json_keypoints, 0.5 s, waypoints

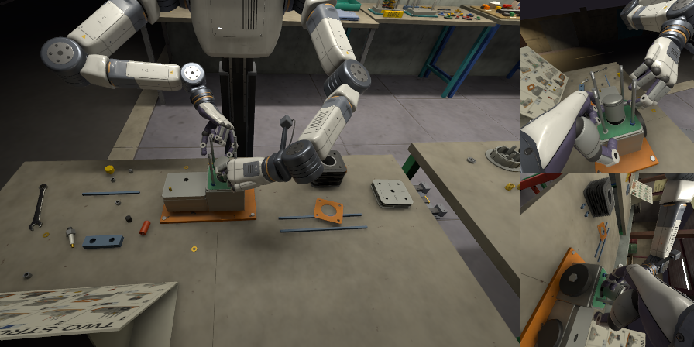R 448 -79 144, 66 -24 -71, 34 94 0, 52, tips 15 13 125, 24 80 126, 6 81 125, -10 40 66, -21 40 60. L 532 -18 136, -49 -17 -85, -8 99 -15, 35, tips 15 -12 111, 15 -81 112, 7 -44 74, -10 -40 66, -21 -39 59. Base. Camera 992 -19 626, -69 10 -72, 9 99 5
{"right": {"points": [368.6, -50.1, 229.6, 436.0, -112.6, 144.5, 460.4, -45.0, 144.5], "thumb": [15.0, 13.4, 124.6], "index": [23.7, 79.7, 125.5], "middle": [5.9, 80.8, 125.3], "ring": [-9.7, 40.1, 66.2], "little": [-21.0, 39.5, 59.5]}, "left": {"points": [590.9, 2.3, 238.4, 529.6, 9.3, 131.8, 533.8, -45.2, 140.1], "thumb": [15.1, -12.1, 111.1], "index": [15.3, -81.1, 112.2], "middle": [6.7, -43.7, 74.0], "ring": [-9.6, -40.0, 66.0], "little": [-21.2, -39.4, 59.3]}, "base": [0.0, 0.0, 0.000]}

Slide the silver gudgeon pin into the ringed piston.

{"right": {"points": [371.1, -49.9, 229.3, 438.1, -112.9, 144.3, 463.0, -45.7, 144.3], "thumb": [15.1, 13.3, 124.6], "index": [23.6, 79.8, 125.5], "middle": [5.7, 81.3, 125.8], "ring": [-9.8, 40.1, 65.9], "little": [-21.6, 39.6, 58.8]}, "left": {"points": [589.9, -0.2, 237.0, 528.6, 6.6, 130.5, 532.6, -47.2, 138.8], "thumb": [14.9, -11.4, 111.4], "index": [15.7, -80.1, 112.3], "middle": [6.7, -43.7, 74.1], "ring": [-9.7, -39.9, 65.9], "little": [-21.0, -39.5, 59.3]}, "base": [0.0, 0.1, 0.000]}
